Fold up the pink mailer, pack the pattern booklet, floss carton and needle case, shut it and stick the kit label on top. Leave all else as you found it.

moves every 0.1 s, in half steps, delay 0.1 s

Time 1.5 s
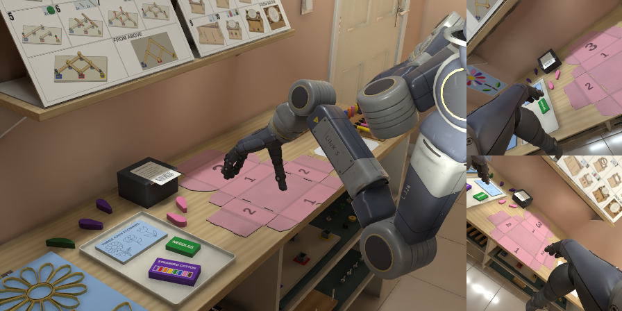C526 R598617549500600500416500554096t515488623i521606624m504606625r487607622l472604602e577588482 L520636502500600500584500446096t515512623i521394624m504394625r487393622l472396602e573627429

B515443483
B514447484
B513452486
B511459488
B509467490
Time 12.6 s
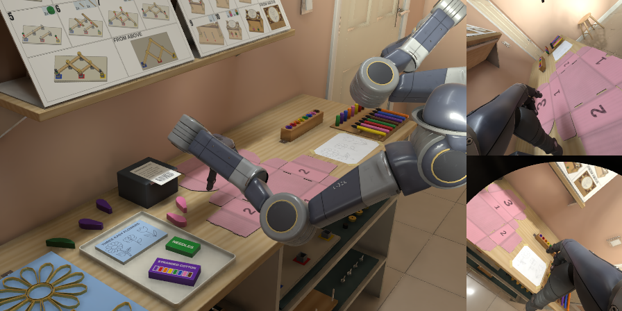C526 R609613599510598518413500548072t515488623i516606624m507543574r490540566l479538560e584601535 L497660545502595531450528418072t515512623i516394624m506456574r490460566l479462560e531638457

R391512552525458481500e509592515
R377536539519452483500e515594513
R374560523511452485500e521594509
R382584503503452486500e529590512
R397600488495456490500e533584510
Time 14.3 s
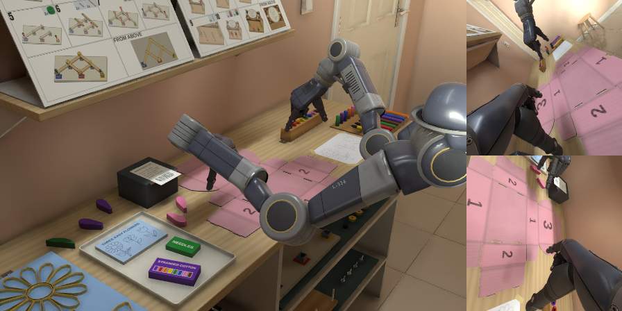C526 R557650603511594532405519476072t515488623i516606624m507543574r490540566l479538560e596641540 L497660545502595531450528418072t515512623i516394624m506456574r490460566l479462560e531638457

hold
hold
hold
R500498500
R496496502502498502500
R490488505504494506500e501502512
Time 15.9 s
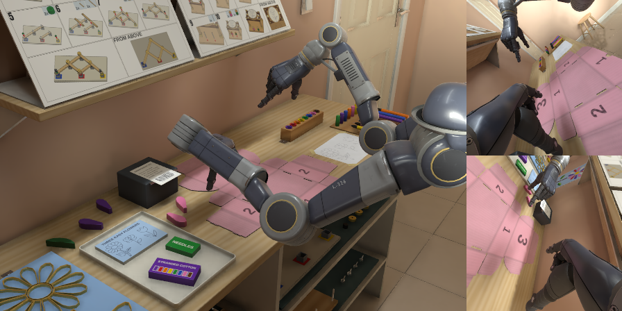C526 R534632606473586543418502442072t515488623i516606624m507543574r490540566l479538560e603641565 L497660545502595531450528418072t515512623i516394624m506456574r490460566l479462560e531638457

R479508487496470506500e540498567
R489520487490472501500e544496567
R501532490486476499500e548496563
R510542495482482497500e551496557
R518546499478486495500e551494553
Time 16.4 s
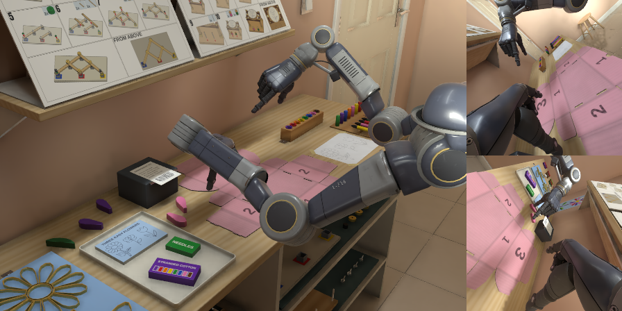C526 R529638602462588528435496424072t515488623i516606624m507543574r490540566l479538560e616640582 L497660545502595531450528418072t515512623i516394624m506456574r490460566l479462560e531638457

R524548503476490495500e551494547
R530548508474494494500e550494541
R533548510474498492500e548492537
R533542512474500492500e542492531
R531536514476504495500e537492524
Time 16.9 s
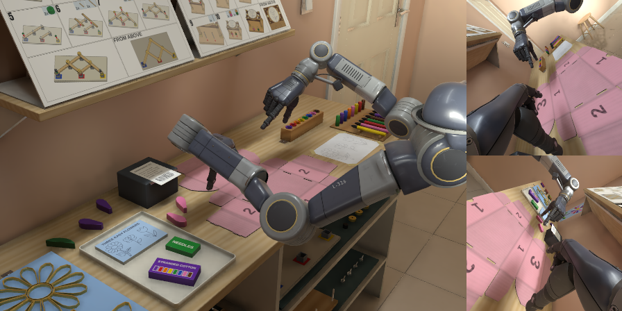C526 R537653604468595502439481423072t515488623i516606624m507543574r490540566l479538560e630639593 L497660546502595531450527418072t515512623i516394624m506456574r490460566l479462560e531638457

R529530514480506495500e533494520
R525524512484504495500e525494516
R519518509488504497500e517494511
R514510507e512496507
R508504502496502500500e504498502
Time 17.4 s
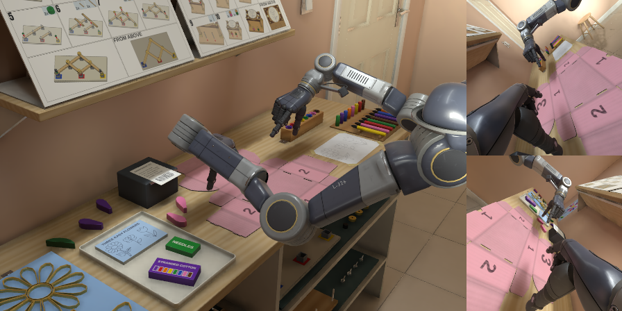C526 R543659606471595491435473429072t515488623i516606624m507543574r490540566l479538560e637638597 L497660546502595531450527418072t515512623i516394624m506456574r490460566l479462560e531638457

R502500498498500500500
hold
hold
R502498498
hold
Rt500503501i500497501 Lt500497501i500503501
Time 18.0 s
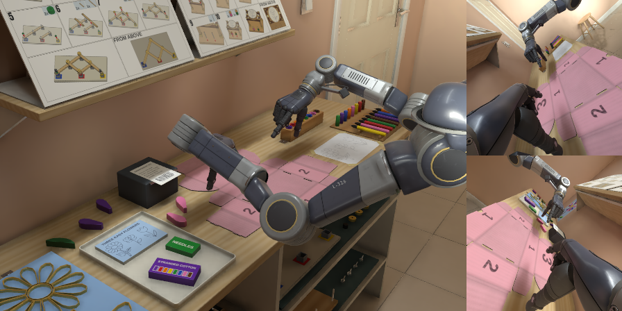C526 R543660606471595490435472429072t515488623i516606624m507543574r490540566l479538560e637638597 L497660546502595531450527418072t515512623i516394624m506456574r490460566l479462560e531638457

R502504498t500511501i500489501 L500504498t500489501i500511501
R500510498t500511501i500489501 L498510500t500489501i500511501
R498514500t500512500i500487497 L498514502t500488500i500513497
R496516500500502500500t500509497i500487489 L498516502500502500500t500491497i500513489
R496520502t500511490i500486483 L498520502t500489490i500514483
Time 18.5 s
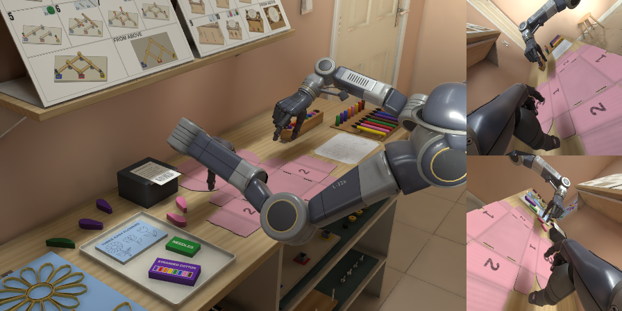C526 R542663607471595490434472430047t515503624i516587622m507543574r490540566l479538560e637639596 L497663546502595531450527418047t515497624i516413622m506456574r490460566l479462560e532639458

R496522502t501513484i500493489 L500520504t501487484i500507489
R496520500t501513494i500496502m500500499r500501499l500501499 L500520504t501487494i500504502m500500499r500500499l500499499
R496520500t499500497i500500497m500501500 L498520504t499500497i500500497m500501500
R496518502t499501498i500498499 L496520502t499499498i500502499m500501500
R496518502t500509494i501490495m500500498r500500498l500500499 L498520502t500491494i501510495m500500498r500499498l500500499
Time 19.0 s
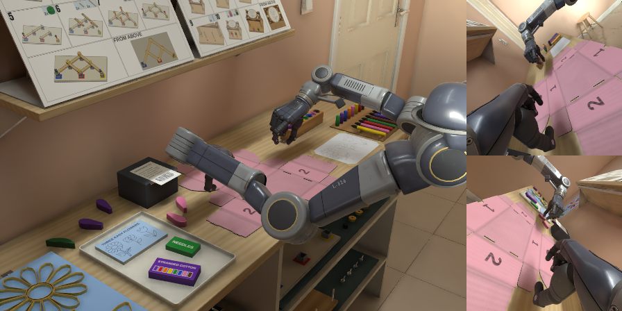C526 R541669607471595490434472430031t515515613i516578610m507544574r490541566l479539559e635640595 L495669547502595531450527418031t515485613i516422610m506457574r490460566l479461559e532639460

R496520502t500501497i500501500m499500500r500500501l500500501 L498520504t500499497i500499500m500499500r500500501l500500501
R498520502t500506499i501494497m500500498r500500499l500500499 L498518504t500494499i501506497m500500499r500500499l500500499
R498518500t500495498i499506498m500500501r500500501l500500501 L498518504t500505498i499494498m500500501r500500501l500500501
R496516500m500500501 L500516502m500500501
R496514500i499505500 L500514502i499495500r500500501
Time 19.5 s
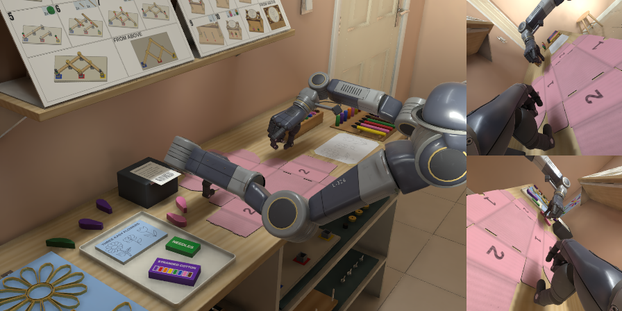C526 R539675608471595490434472430028t516518608i516577608m506544573r490540565l478539559e633640594 L494675549502595531450527418027t516482608i516423608m506457574r490460565l478461559e533640462

R498512500 L500512502
R500508500t500499500 L500510500t500501500
R500506500 L500506500
L500502500
R502500498
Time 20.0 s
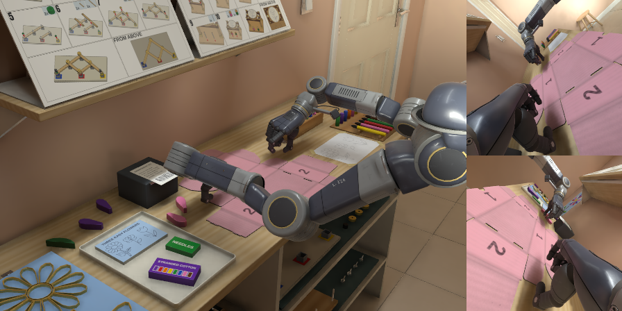C526 R539677609471595490434472430030t516516607i516578608m506544574r490540566l478539560e632640593 L494678549502595531450527418030t516484607i516422608m506456574r490460566l478461560e533640463

hold
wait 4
R500498496 L502498496
hold
hold
hold
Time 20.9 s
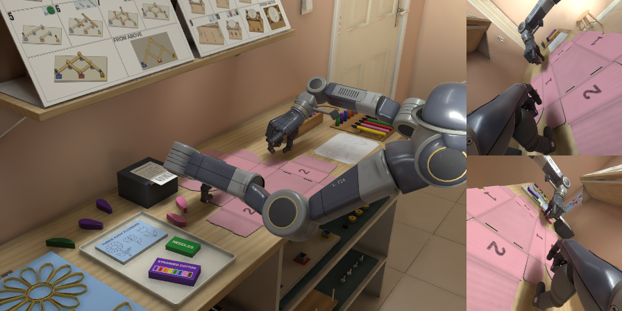C526 R539678608471595490434472430030t516516607i516578608m506544574r490540566l478539560e632641593 L494678549502595531450527418030t516484607i516422608m506456574r490460566l478461560e533640463

R502512498 L502512502
R500524500 L504524504
R498528500 L504530504
R498526500 L504528504
R500516498 L502514502
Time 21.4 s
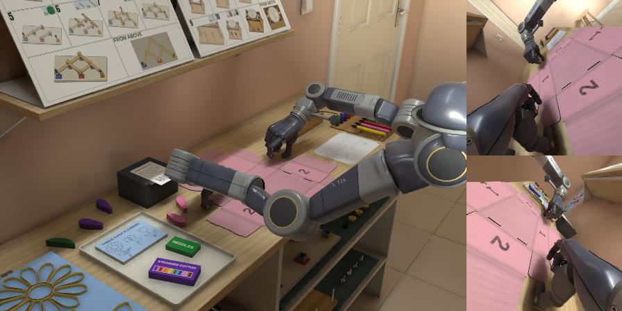C526 R538683609471595490434472430030t516516607i516578608m506544574r490540566l478539560e631641592 L494683550502595531450528418030t516484607i516422608m506456574r490460566l478461560e534641465

L502508498
R500508498
Rt501499500 Lt501501500
L504506502
R496506494500506500500 L511506511
R490504491498512502500 L517502517
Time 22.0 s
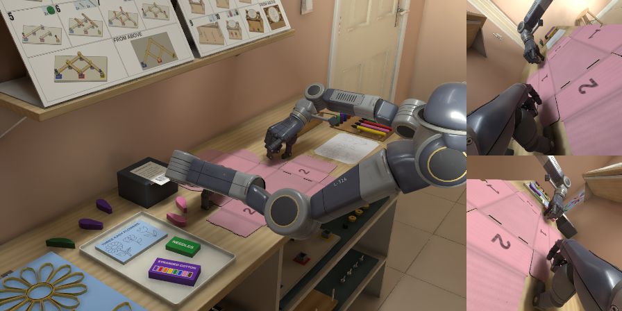C526 R538683609471595491434473430030t516516607i516578608m506544574r490540566l478539560e631642592 L494683550502595530450527418030t516484607i516422608m506456574r490460566l478461560e534641465

R491504487498510502500e510510497 L517490513
R491502483t500499500 L518478505t501501500e499500490
R495492482 L522468503
R499480480t501502500 L526464506t501497499
R503468476t501504499 L533464510t501495499
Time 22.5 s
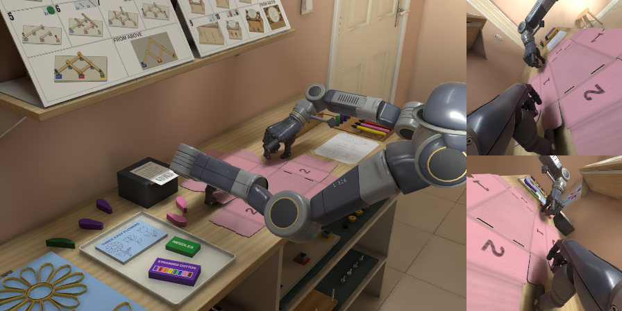C526 R536682607470595492430473434035t515511608i516578608m506544574r490540566l478539560e634643592 L497679552501595530450527418035t516489608i516422608m506456574r490460566l478461560e534642462

R504464468t502505498 L541464514t501494498
R502464460t503506497 L547468523502500498500
R497466456t504507497 L546476533504500496500t502495498
R490470461t501502499 L534480534508500494500t500499500
R486470461496500502500t499499501 L530480534515502491500t499501501
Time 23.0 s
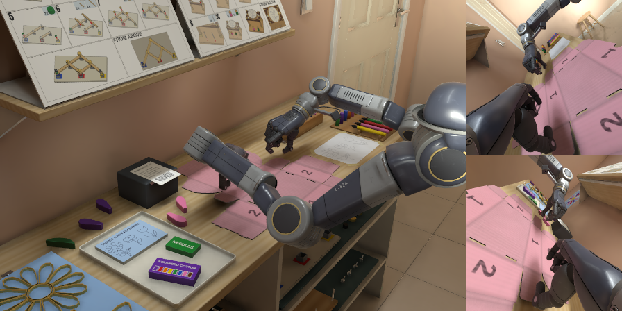C526 R536673599470595492430472434029t517518606i516578608m506544574r490540566l478539560e636645592 L507670557503595532450529418029t516483606i516422608m506456574r490460566l478461560e536644463

R481472457494498508500t499498501 L532490534523504487500
R476478459489498513500 L528506530527504486500t500502500
R476492463485498519500 L523526523531504484500
R476508465481496523500 L515542515533504482500
R484528471476494527500 L513544511525504487500
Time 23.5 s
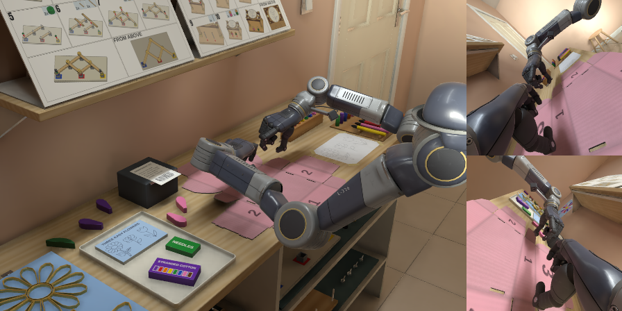C526 R530668588459590482435458436031t516516607i516578608m506544574r490540566l478539560e634649587 L514672566517583553453554430031t516484607i516422608m506456574r490460566l478461560e542650467

R491542479474494529500 L510532507514502495500
R495544486483498521500 L500496496e494494500
R497532490491498512500 L493462486e485488489
R504498498 L485442477492500504500e481484485
R511464511e507492516 L488438473484498507500e475480480
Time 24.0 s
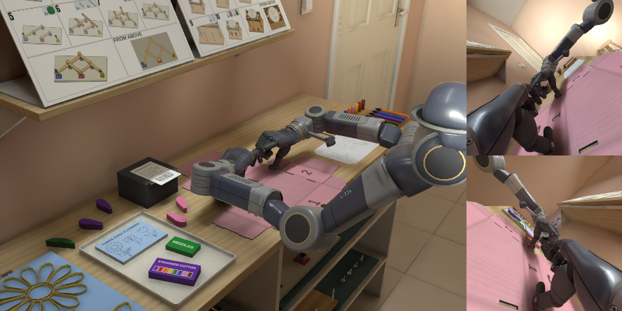C526 R527676584445577466447437443031t516516607i516578608m506544574r490540566l478539560e632654581 L513670565520579559454560435031t516485607i516422608m506456574r490460566l478461560e542650466

R515444519504502496500e510484527 L506448466469500516500
R523440519509502490500 L531460458455504521500
R544446509513500487500 L551474455449506523500
R565458492513496487500 L563488456449508523500
R584474473508492492500 L565494460453508521500
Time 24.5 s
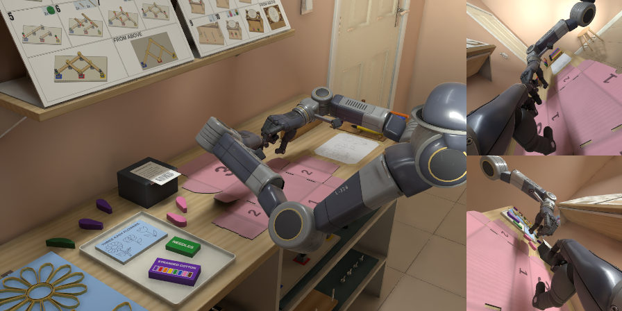C526 R534663587451583473443446438031t516516607i516578608m506544574r490540566l478539560e640652586 L520661555506596527444525421031t516485607i516422608m506456574r490460566l478461560e535643459

R597486460504490498500 L554494467461506518500
R603490452504488500500e566538470 L531496480477504509500
R599492452504488500500e560534466 L510498493492502502500
R583494459502490500500e544528467
R560496470500492500500
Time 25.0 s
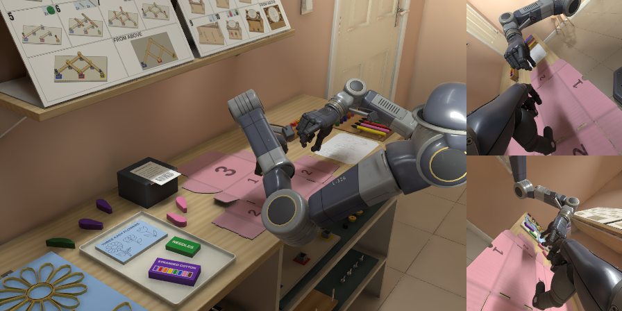C526 R560660576454585473448450431031t516516607i516578608m506544574r490540566l478539560e656662577 L529661548496600503440500420031t516485607i516422608m506456574r490460566l478461560e532639460

R533498482
hold
R502500498500498500500
hold
R498500502 L498500498
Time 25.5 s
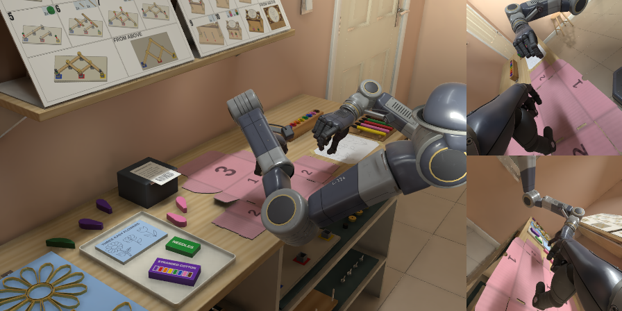C526 R566659573455585472450450429031t516516607i516578608m506544574r490540566l478539560e658664575 L528661548496600503440500420031t516485607i516422608m506456574r490460566l478461560e532639460

R481506521502502496500 L480506497506498498500
R461512546507504490500 L456512495512494497500
R444518565511506489500 L434518492518492495500
R433522576513508487500 L420522491524492493500
R431524580513510485500e445438555 L414526491524490493500
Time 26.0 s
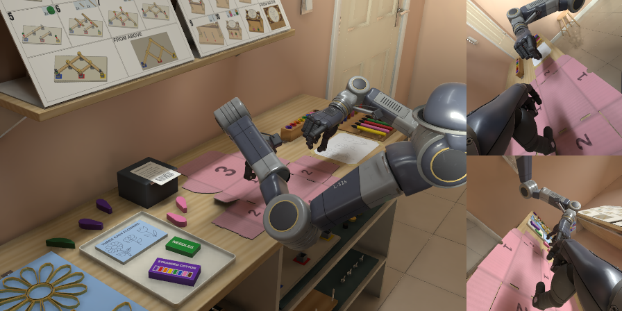C526 R557663585461589478444458429031t516516607i516578608m506544574r490540566l478539560e650655586 L517664548499599514443511418031t516485607i516422608m506456574r490460566l478461560e534642457

R433526580513510485500e439434548 L418528491522490493500
R441532575513508489500 L434534492518492497500
R450538565511506491500 L450540495512496499500
R469546546 L468542498506498498500
R486546525 L482536499
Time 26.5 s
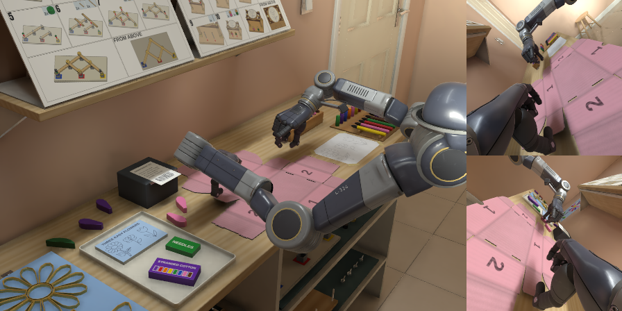C526 R541672606471595489435472429031t516516607i516578608m506544574r490540566l478539560e634641594 L498674547502595530450527418031t516485607i516422608m506456574r490460566l478461560e535643459

R499530510 L494520498
L500504498500500502500
hold
hold
R500512498 L504508500
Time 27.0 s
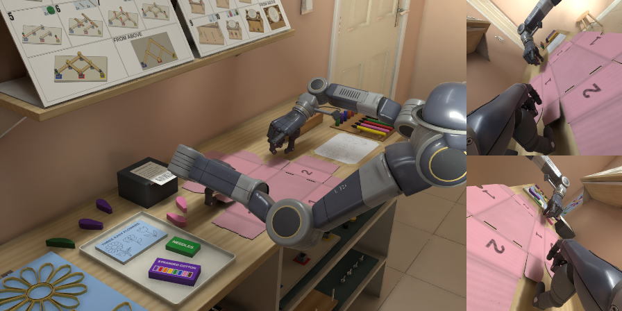C526 R540678608471595489435472429031t516516607i516578608m506544574r490540566l478539560e633641593 L496678547502595531450528418031t516485607i516422608m506456574r490460566l478461560e535643460

R500526498 L504514502
R500526496 L506516504
R498518494 L506512504
R496510492 L508506506e498498502
R497504490 L508500506e496496502
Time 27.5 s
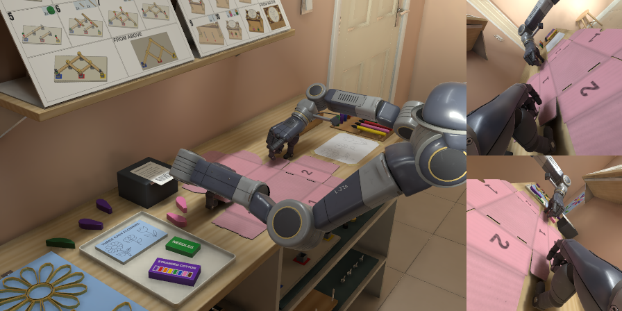C526 R539683607471595490435472429030t516516607i516578608m506544574r490540566l478539560e632642592 L497682548502595531450527418031t516485607i516422608m506456574r490460566l478461560e535644460

R497504490 L506498506
R497502490t500499500 L506498506
R501496490 L506496502
R505490490 L506492500
R509480488 L510488501
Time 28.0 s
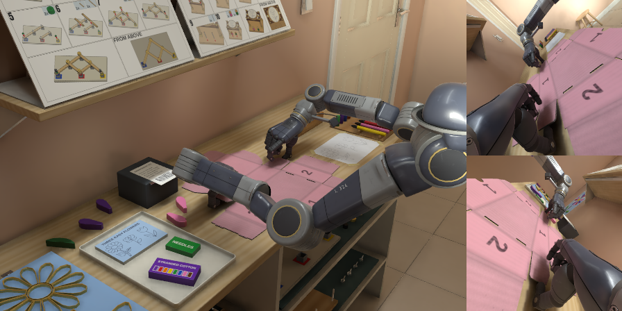C526 R538683605471595490435473429031t515515607i516578608m506544574r490540566l478539560e633643591 L499681550502595531450527418031t516485607i516422608m506456574r490460566l478461560e535644460

R511474487t501500500 L512484501
R509474485e512498505 L514482501
R505474484 L514482503
R501476484 L514480507
R497478482t500501500 L513478511
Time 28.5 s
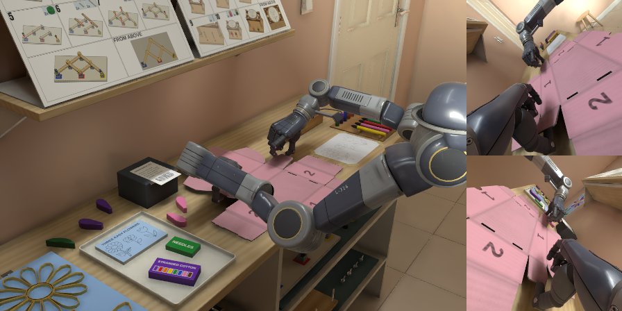C526 R540676602471595490435472429032t516515607i516578608m506544574r490540566l478539560e636644592 L502677551502595531450527418031t516485607i516422608m506456574r490460566l478461560e536644459

R491478479 L515478515
R485478477 L517478519
R482482473t500501499 L521480525502500500500t500499500
R480486469498500504500 L524484530504500498500
R478490465492500508500t499501499 L528488532510502495500
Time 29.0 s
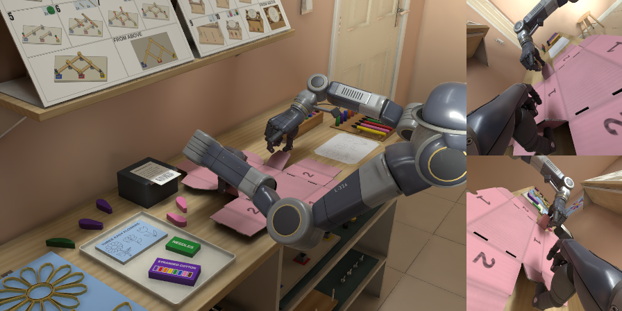C526 R535671595470595489435471429031t516516607i516578608m506544574r490540566l478539560e634644591 L506672557503595532450529418031t516485607i516422608m506456574r490460566l478461560e536644462

R476496463487498511500 L528492532517502491500
R478504465481496519500 L526500530523504487500
R480510467474496525500 L524506528531504484500
R484522471474496527500 L523520523533504482500
R487532475476496527500t501499500 L519530519531504484500
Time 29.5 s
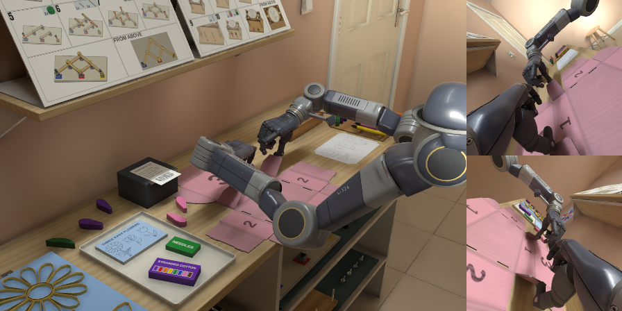C526 R529671586456586473443450434030t515516607i516578608m506544574r490540566l478539560e631650585 L513671566514585550452550428030t516484607i516422608m506456574r490460566l478461560e541649466

R491532483483496517500 L513532513521504489500
R497524490492498508500 L508524506510502495500
R504492502 L500492494
R513462513e509490517 L493460484500500502500t500501500e487492485
R517444519506500496500 L485442477492498506500e477484479
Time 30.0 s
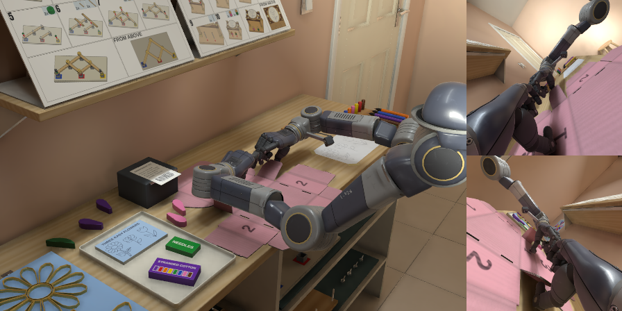C526 R527675584448577463451438439031t516516607i516578608m506544574r490540566l478539560e630651583 L515675568521577561455563436030t516484607i516422608m506456574r490460566l478461560e543651467

R521442519511502491500 L488438473483498509500e473478478
R542448508513502487500 L506448464469500514500
R564456494513500489500 L529460458455504521500
R584472473510496495500 L553474455448506525500
R597484458504494498500 L565486456449508523500
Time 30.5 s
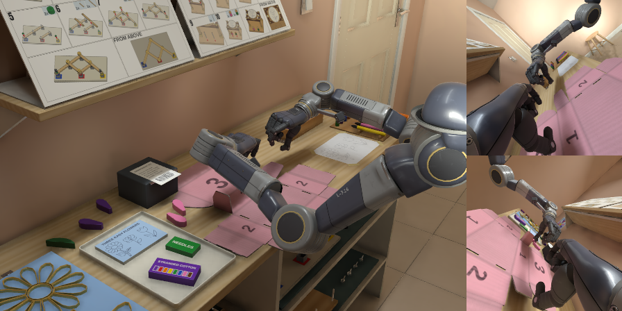C526 R539662586454584472446448434031t516516607i516578608m506544574r490540566l478539560e642653586 L517662558509593536447536423031t516485607i516422608m506456574r490460566l478461560e536645460

R603490452502494500500e570546466 L563494460453508519500
R599492454502494502500e565540460 L552496467461506516500
R582494461502494502500e548532461 L531496482477504509500
R560496470 L510498493492502504500
R531498482500496500500
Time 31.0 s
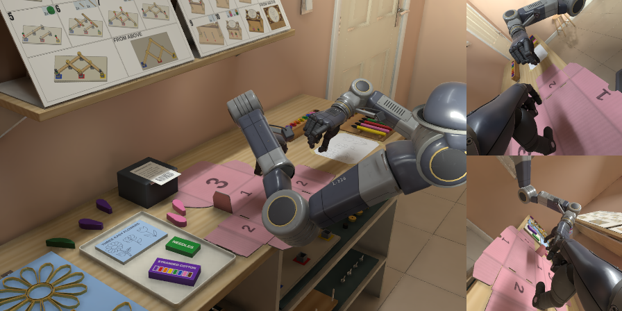C526 R564659575454585472449450430031t516516607i516578608m506544574r490540566l478539560e657664575 L529661548496600503440500420031t516485607i516422608m506456574r490460566l478461560e532639460

R510500493
hold
L502498500
hold
hold
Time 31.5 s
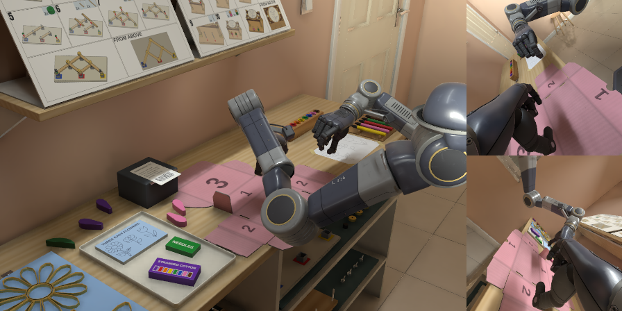C526 R567659573455585472450450429031t516516607i516578608m506544574r490540566l478539560e658664574 L529661548496600503440500420031t516485607i516422608m506456574r490460566l478461560e532639460

R481506523504504494500 L467500482512496497500
R457514550509508487500 L430502464522490493500e509518454
R440520569513508483500 L405506450531488490500e513522449
R433524578517510481500 L397510446535488490500e517522457
R437528578517512483500 L413528451524490493500
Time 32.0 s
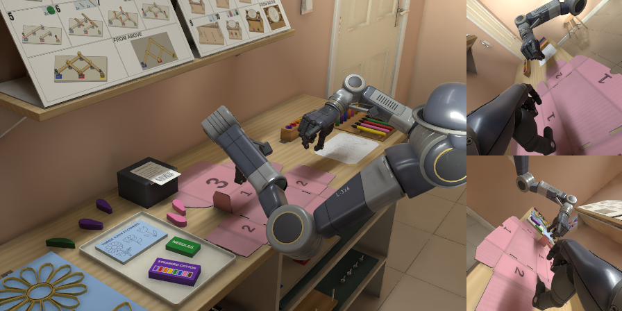C526 R555664588465592482440463429031t516516607i516578608m506544574r490540566l478539560e649654587 L510662540501597524447521418031t516485607i516422608m506456574r490460566l478461560e535644450

R448532571513510485500 L438546462514494497500
R465540556509506490500 L473552484
R482542539 L500548504
R495526520 L515528521
R502506506 L520508529
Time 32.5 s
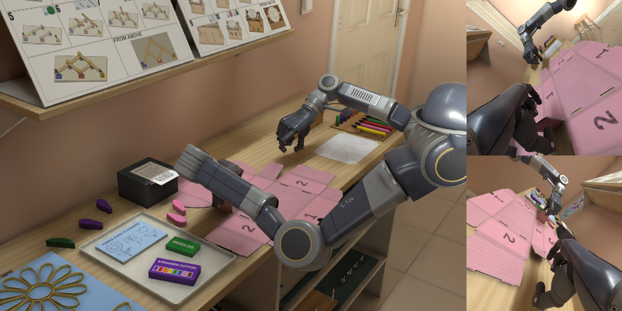C526 R546674602472595489435473430031t516516607i516578608m506544574r490540566l478539560e640647591 L502674537502595531450528418031t516485607i516422608m506456574r490460566l478461560e538648450

L524498531
L522498533
L520498535
L518496535t500499500e495494516
L518496535e495494516
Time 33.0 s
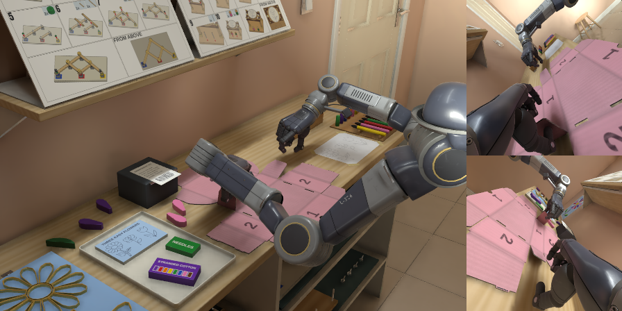C526 R546674602471595490435473430031t516516607i516578608m506544574r490540566l478539560e640647591 L508674547502595530450527418031t516485607i516422608m506456574r490460566l478461560e538648454

L520496533e497496520
L520496533e499496520
L518496531
L511498519
hold
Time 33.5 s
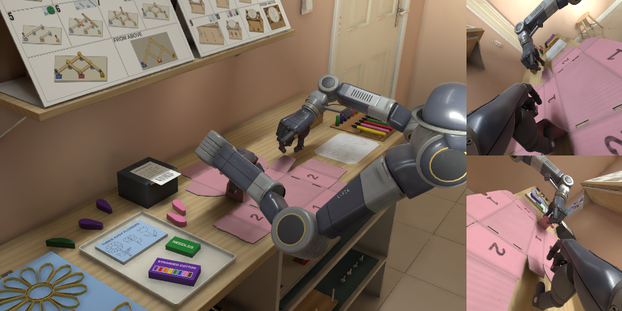C526 R546674602471595490435473430031t516516607i516578608m506544574r490540566l478539560e640647591 L512674556502595530450527418030t516484607i516422608m506456574r490460566l478461560e538647459

hold
hold
R498524494
R495548488
R489542479
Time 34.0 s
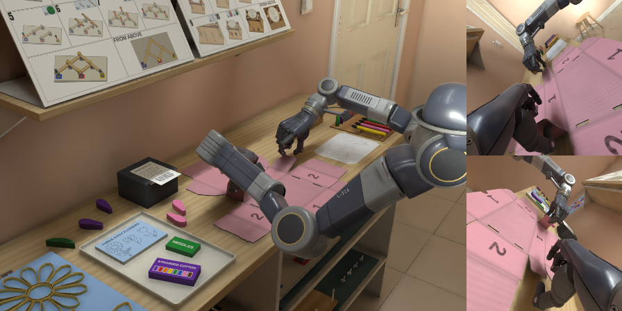C526 R545679601471595490435473430031t516516607i516578608m506544574r490540566l478539560e640649590 L512674555502595530450527418030t516484607i516422608m506456574r490460566l478461560e538647459

R484522473e492502494
R480508471
R482500473 L504498500504500498500
R489498481 L512490509519502491500
L519484519533504482500
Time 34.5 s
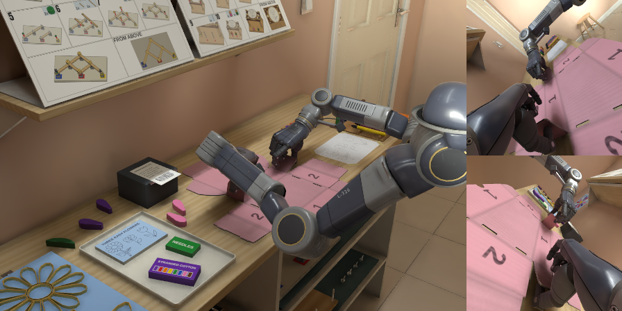C526 R540682595471595490435473429031t516516607i516578608m506544574r490540566l478539560e638650588 L513673557505593536450534420030t516484607i516422608m506456574r490460566l478461560e539648459

L525500526539506478500
L527520526537506480500t500501500
L521532521527504486500
L513530511517502491500
L502498496
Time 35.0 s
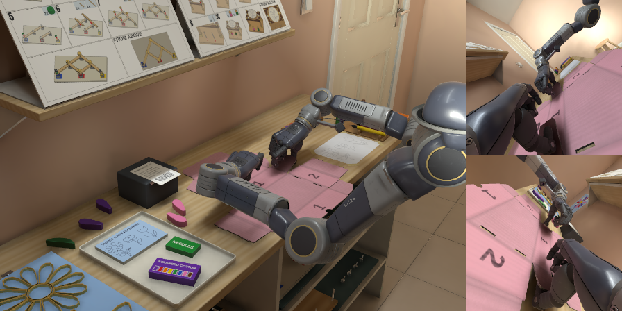C526 R540682595471595490435473430031t516516607i516578608m506544574r490540566l478539560e638650588 L519677564521577560455562436031t516485607i516422608m506456574r490460566l478461560e546655463

L493464486500500500500
L485444479494500504500t501500500
L486440473483498509500e469476480
L500446468469500516500e464468474
L522458463457504521500
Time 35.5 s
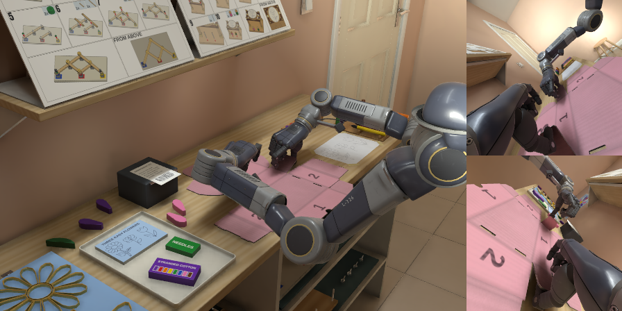C526 R540682595471595490435473430031t516516607i516578608m506544574r490540566l478539560e638650588 L516664557515585550451550429031t516485607i516422608m506456574r490460566l478461560e541650458

L542474460451508523500
L554488461449510523500
L554494465453510521500
L546494471459508518500
L527496482475504511500
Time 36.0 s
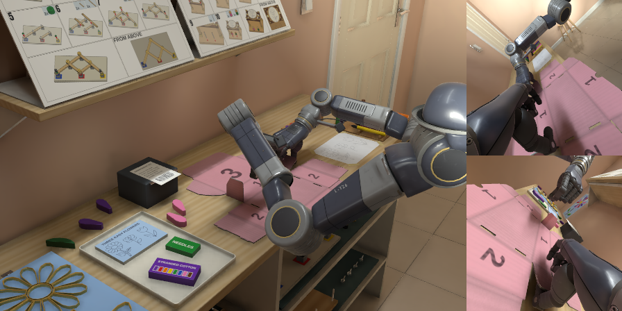C526 R541682595471595490435473430031t516516607i516578608m506544574r490540566l478539560e638650588 L528661546497600507439504421031t516485607i516422608m506456574r490460566l478461560e533641457

L510498493
hold
hold
Lt500500501i500499502m500500501
Lt501504508i500493510m499499512r500501505l501501501
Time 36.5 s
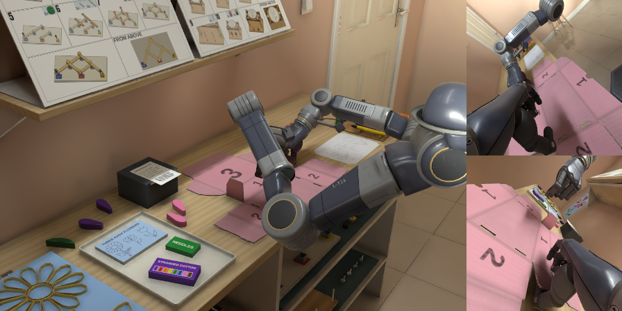C526 R540682595471595490435473430031t516516607i516578608m506544574r490540566l478539560e638650588 L529661545496600503439500421031t516485607i516421608m506456574r490460566l478461560e533640458

Lt502512515i502483516m499491532r499499525l502503513
Lt499522514i503480513m498463546r497474550l499491538
Lt498522508i504485506m499441537r497444550l493459547
Lt499514502m499447518r499442530l491438530
Lt499505499i503497500m499471503r500461506l494446505
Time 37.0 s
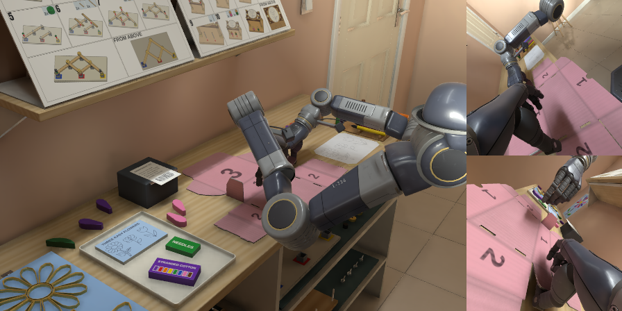C526 R540682595471595490435473430031t516516607i516578608m506544574r490540566l478539560e638650588 L529661545496600503439500421094t516510624i519398625m504404626r487414624l473426610e533640458

Lt499502499i502496499m500490499r500482498l499474495
Li501497500r500490498l500488494
Li500498500l500495497
L504506500t500501500l500496498
L506528502500500504500l501500500e504506496
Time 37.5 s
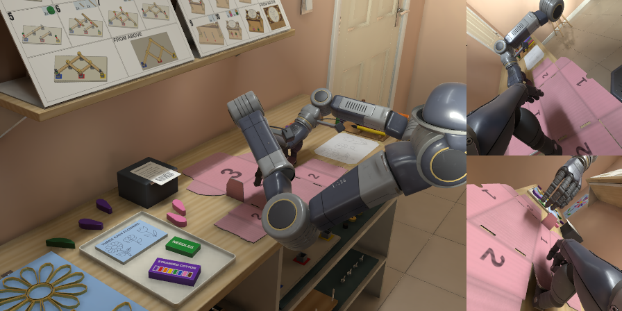C526 R540682595471595490435473430031t516516607i516578608m506544574r490540566l478539560e638650588 L529661545496600504439500421096t515512623i521394624m504394625r488394622l471396602e533640458

L510550503500500508500l501500500
L510562503500500508500
L510562503500500508500
L508552502
L506540500500500504500
